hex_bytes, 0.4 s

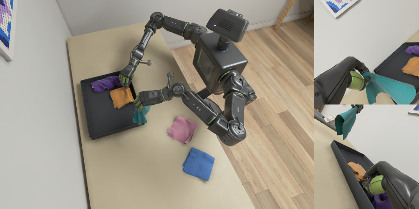R -195 1017 770, -22 85 -47, -40 -52 -75, 0, tips 16 42 123, 21 58 125, 4 54 124, -12 51 122, -27 53 109. L -80 813 498, -44 90 -3, 89 44 8, 0, tips 15 -42 123, 21 -58 125, 4 -57 125, -13 -51 122, -28 -54 109. Base. Camera 1835, 0 85 52, 100 0 0

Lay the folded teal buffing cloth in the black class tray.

80B7BD837954806807FFF7F47D580D80181581180080080080081A80080181A8007FC800802800800800FFF800800800800800800800800800800800800800800800800800800
